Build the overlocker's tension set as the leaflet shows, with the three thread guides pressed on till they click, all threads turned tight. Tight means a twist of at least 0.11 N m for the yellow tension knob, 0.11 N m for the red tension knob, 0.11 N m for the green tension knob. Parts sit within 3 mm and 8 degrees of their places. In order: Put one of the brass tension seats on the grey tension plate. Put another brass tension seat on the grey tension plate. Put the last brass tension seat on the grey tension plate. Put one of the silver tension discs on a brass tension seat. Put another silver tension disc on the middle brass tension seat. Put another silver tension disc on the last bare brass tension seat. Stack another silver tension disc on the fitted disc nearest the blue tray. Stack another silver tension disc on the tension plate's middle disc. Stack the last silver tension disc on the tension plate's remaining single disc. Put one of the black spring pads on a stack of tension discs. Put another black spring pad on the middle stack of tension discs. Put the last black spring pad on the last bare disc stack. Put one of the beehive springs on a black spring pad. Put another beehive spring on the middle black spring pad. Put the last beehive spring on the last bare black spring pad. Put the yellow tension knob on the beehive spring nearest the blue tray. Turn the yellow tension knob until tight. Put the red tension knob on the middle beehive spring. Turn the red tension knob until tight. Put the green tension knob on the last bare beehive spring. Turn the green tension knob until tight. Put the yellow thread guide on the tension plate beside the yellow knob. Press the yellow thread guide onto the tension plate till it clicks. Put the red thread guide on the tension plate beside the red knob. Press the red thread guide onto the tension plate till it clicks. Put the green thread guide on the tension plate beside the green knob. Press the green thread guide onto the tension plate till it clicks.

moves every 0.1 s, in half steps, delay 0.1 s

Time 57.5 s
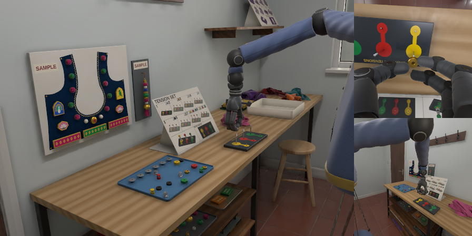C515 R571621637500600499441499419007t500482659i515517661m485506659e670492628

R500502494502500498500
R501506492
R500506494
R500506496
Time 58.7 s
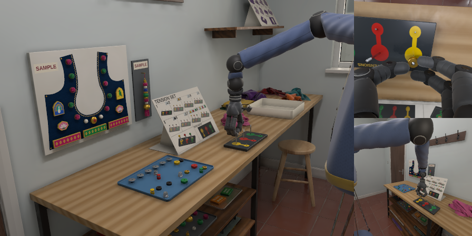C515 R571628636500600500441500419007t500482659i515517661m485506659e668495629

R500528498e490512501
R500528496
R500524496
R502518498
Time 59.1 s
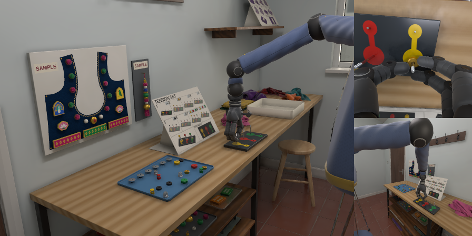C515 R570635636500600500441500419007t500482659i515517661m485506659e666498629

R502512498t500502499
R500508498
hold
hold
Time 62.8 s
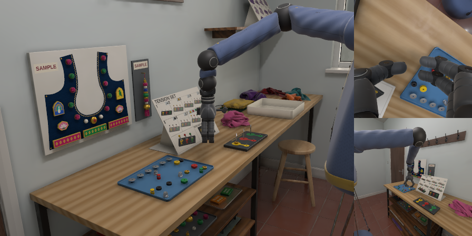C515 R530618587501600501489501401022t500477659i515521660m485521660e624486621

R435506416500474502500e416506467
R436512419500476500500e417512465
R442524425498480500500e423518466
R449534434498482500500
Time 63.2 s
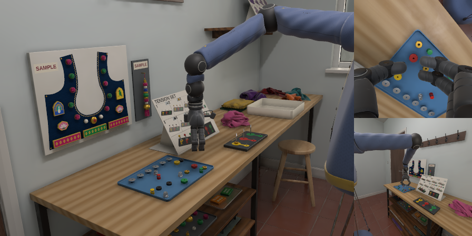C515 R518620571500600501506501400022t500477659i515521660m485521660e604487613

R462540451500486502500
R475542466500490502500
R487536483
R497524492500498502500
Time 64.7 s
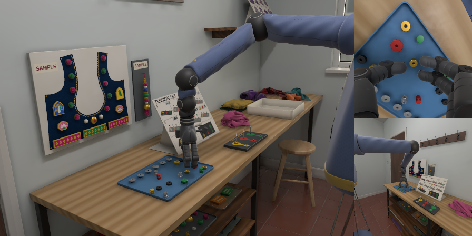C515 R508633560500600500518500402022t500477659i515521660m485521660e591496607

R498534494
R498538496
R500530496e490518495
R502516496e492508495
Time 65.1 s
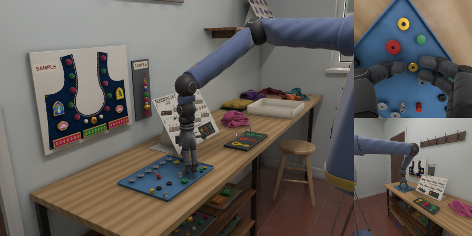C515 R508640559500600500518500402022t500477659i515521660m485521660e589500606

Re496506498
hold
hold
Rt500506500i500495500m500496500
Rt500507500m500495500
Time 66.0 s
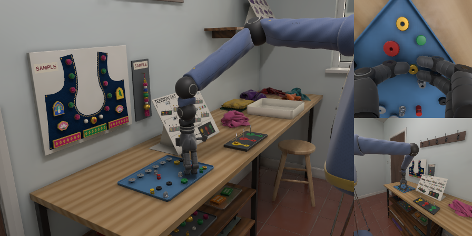C515 R508641559500600500518500402012t500482659i515516661m485518661e589500606

R500498498i500495500
Ri500495500
Rt500503499i500500499m500498499
Rt500504500i500498500m500497500
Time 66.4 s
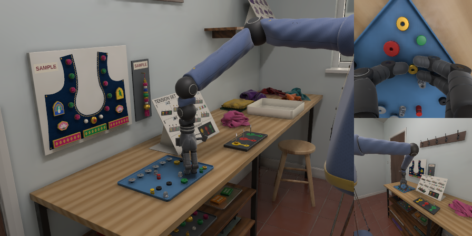C515 R508641559500600500518500402010t500480658i515509660m485518660e589500606

Rt500506500m500495500
Rt500501500i500499500m500499500
R500496498t500502498i500499499m500498498
R500488498
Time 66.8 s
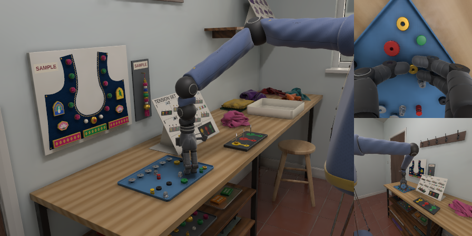C515 R508641559500600500518500402007t500482659i515507660m485518661e589500606

R500474498t500503498i500498499m500496498
R502458498t500503499i500498500
R504446502500502498500
R515438515500506498500
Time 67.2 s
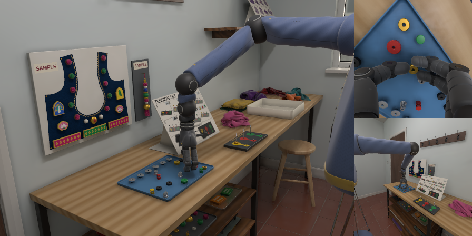C515 R508636559500600500518500402007t500483658i515506659m485518660e590497606

R528436530500510500500
R548446552500514500500e564470531
R561460569500516500500e577476536
R566474576500518500500e587486539
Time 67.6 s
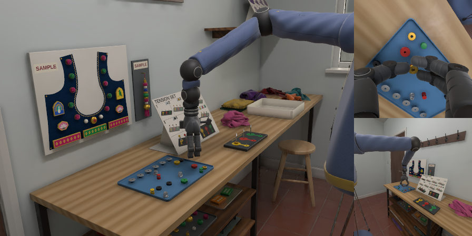C515 R514624566500600500511500401006t500483659i515505659m485518661e600490611

R570486578500520498500
R570494580500522498500
R570496580502522498500e586504531
R570498580502524500500e586504527
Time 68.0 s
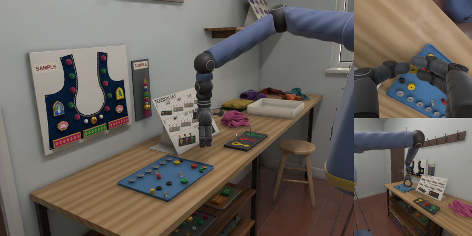C515 R529620584500600500496500400006t500483659i515505659m485518661e620488620

R570496580500524500500e590508525
R572496580500524498500e587510521
R570496580502526498500e583508517
R568496580502526500500e579508513
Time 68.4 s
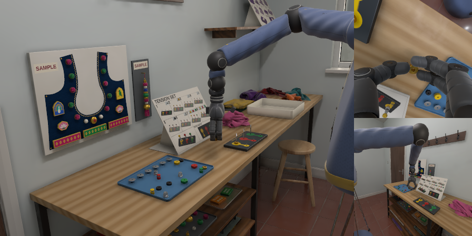C515 R543620600500600500480500402006t500483659i515505659m485518661e640489625

R570496580500524500500e581510511
R572498580500522498500e580512509
R570496580502522498500e576514506
R570496580502522500500e572508502
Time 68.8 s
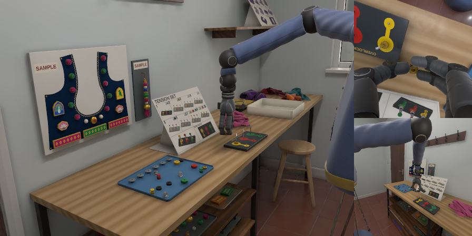C515 R561620621500600500460500408006t500483659i515505659m485518661e659490628

R570496580502520500500
R566496576502516498500
R561496569502514498500
R551498560500512500500e544506498
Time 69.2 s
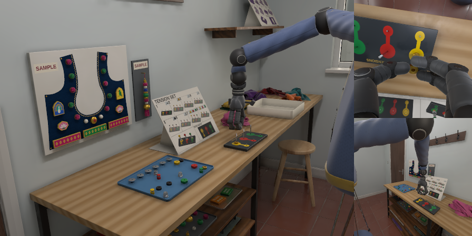C515 R576620639500600500447500415006t500483659i515505659m485518661e675492628

R544500548500508500500
R529502533502506500500
R520506520
R509502509
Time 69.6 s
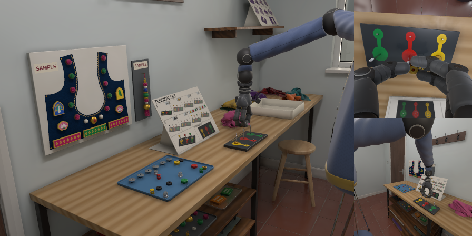C515 R585621650500600500441500419006t500483659i515505659m485518661e683493627

hold
hold
hold
hold
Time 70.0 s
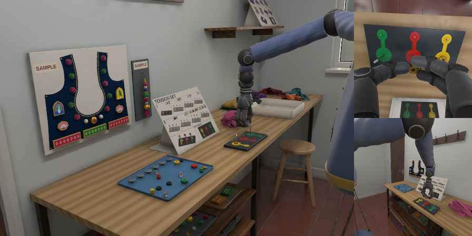C515 R587622652500600500441500420006t500483659i515505659m485518661e684494627

R500498496
hold
R500496496
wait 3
R500502496
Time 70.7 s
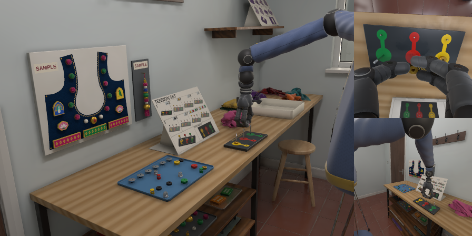C515 R587622652500600500441500420006t500483659i515505659m485518661e684494627

R500506496
R500508498
R500506498
R502506498
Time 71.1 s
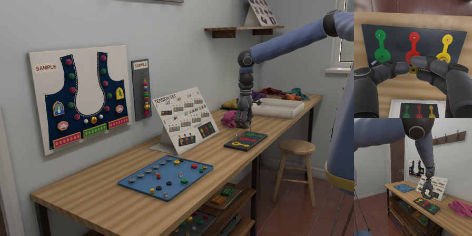C515 R587624652500600500441500420006t500483659i515505659m485518661e683495627

R502506498
R500512496
R500518496
R500522498
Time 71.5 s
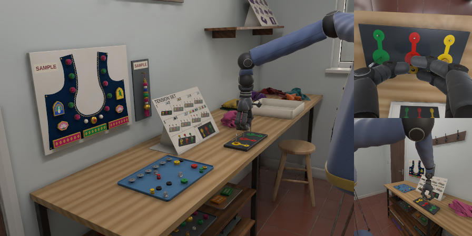C515 R587627652500600500441500420006t500483659i515505659m485518661e683496628

R500526498
R500528498e494534503
R500528496e494536503
R500524496
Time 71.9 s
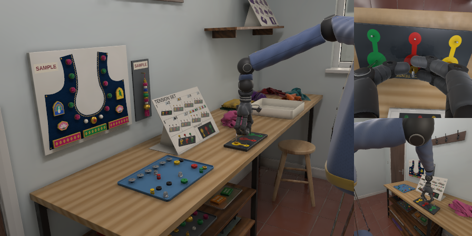C515 R587633652500600500441500420006t500483659i515505659m485518661e682500628

R500518498
R500512498
R500508496
hold
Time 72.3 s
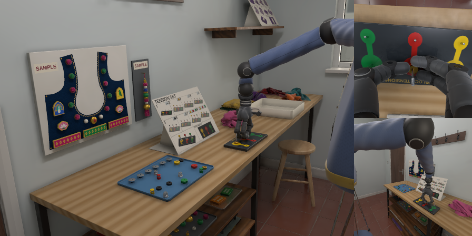C515 R587638652500600500441500420006t500483659i515505659m485518661e681503629

hold
Rt500502499m500496498
Rt500501500m500499500
Rt500499500i500501500m500501500
Rt500498500i500503500m500502500
Rt500496500i500504500m500504500
Rt500495500i500505500m500505500
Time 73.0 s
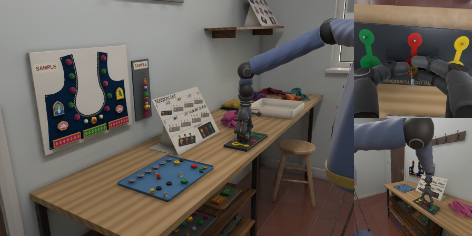C515 R587638652500600500441500420009t500481659i515506659m485519661e681503629

Rt500496500i500514501m500505500
Rm500501500
Rm500499500
Ri500504500
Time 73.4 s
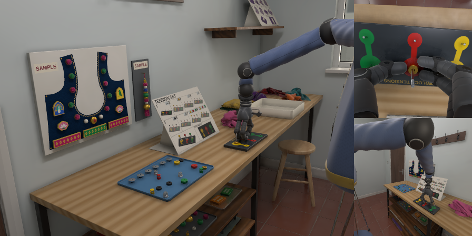C515 R587638652500600500441500420021t500477659i515519660m485523661e681503629

R500494498
R500482498
R500466498
R500448496
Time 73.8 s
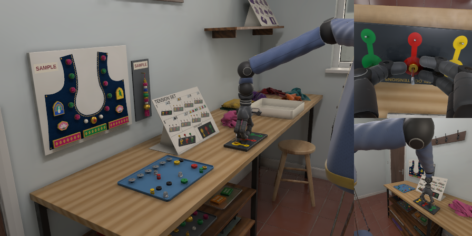C515 R587636652500600500441500420022t500477659i515521660m485522661e681503628

R500436496
R498434496500498498500
R497444492500494498500e498476498
R484458477500484500500
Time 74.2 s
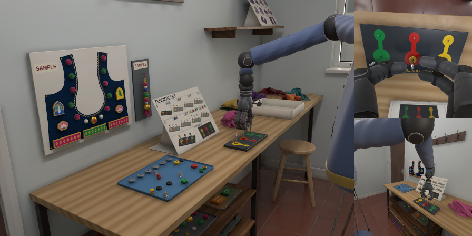C515 R587623651500600501442501419022t500477659i515521660m485522661e684499628

R469470457498472500500
R457478440498458498500
R446484425500444498500e446486504
R439490417500430500500e440484503
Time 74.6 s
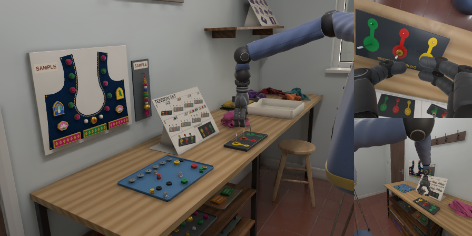C515 R579618641500600500465500406022t500477659i515521660m485522661e680495628

R437494413500420500500e434480501
R437496411500412500500
R437496411498406500500
R435496412498402500500e424484496
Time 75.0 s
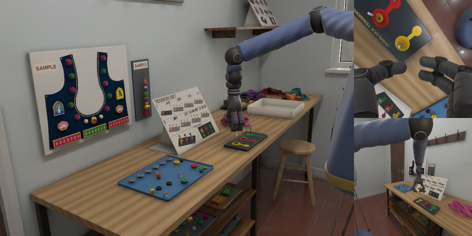C515 R565617623500600501527501404022t500477659i515521660m485522661e666490628

R435498410498400500500e414480491
R435498410498398500500e417482489
R437498411500398500500e415484485
R437498413500400502500e413482481
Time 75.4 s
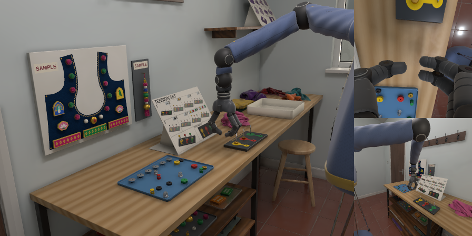C515 R552617606501600500581500442022t500477659i515521660m485522661e647485626

R435500412498404500500e408484476
R435504412498408500500e410488475
R437512413498414500500e408494470
R442520419498424502500
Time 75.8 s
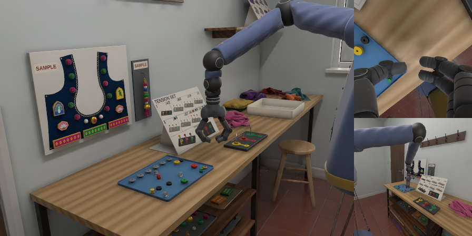C515 R536619585501600501598499520022t500477659i515521660m485522661e626481620

R448530427500436502500
R460538445500452502500
R473542462500466500500
R488536479500478500500
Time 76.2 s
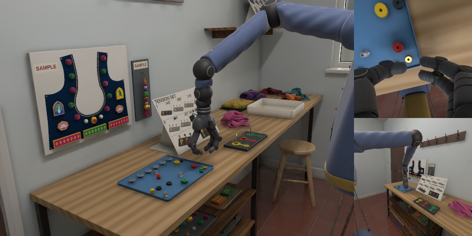C515 R526627571501600501580499560022t500477659i515521660m485522661e607482614

R497528490500488502500
R500514496
hold
R500496498500500500500
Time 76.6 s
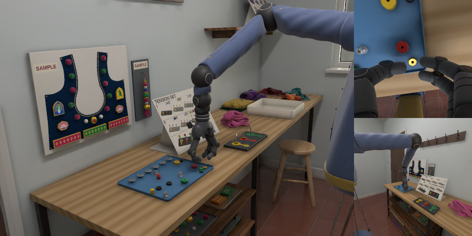C515 R524632569500600500575500567022t500477659i515521660m485522661e603486612

hold
R500500498
R500518498e494512500
R500534498e490522499
R500536496
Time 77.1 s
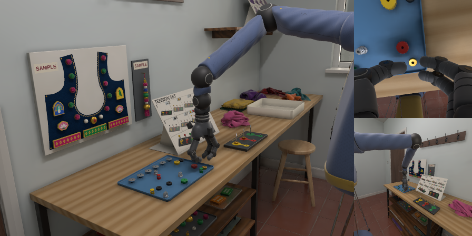C515 R524634569500600500574500567022t500477659i515521660m485522661e602487612

R500530496
R500516498
hold
hold
